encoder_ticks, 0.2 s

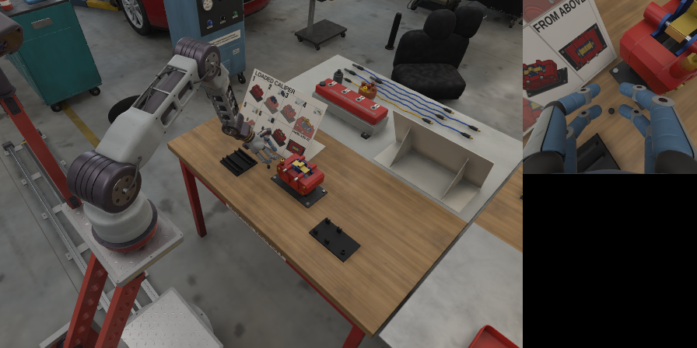R joints -17 69 94 75 -30 68, 770 80 84, 52 -34 -78, -62 -78 -7, 26, tips 19 -21 146, 18 21 147, -18 21 146, -18 -21 146. Torso joints 630. Base. Camera -18 -668 1149, 47 48 -74, 71 -70 -1
1852,2830,3112,2897,1708,2818,26,19,-21,146,18,21,147,-18,21,146,-18,-21,146,630,0,0,2048

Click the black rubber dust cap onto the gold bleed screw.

1834,2863,3081,2935,1658,2768,26,19,-21,146,18,20,147,-18,21,146,-18,-21,146,630,0,0,2048
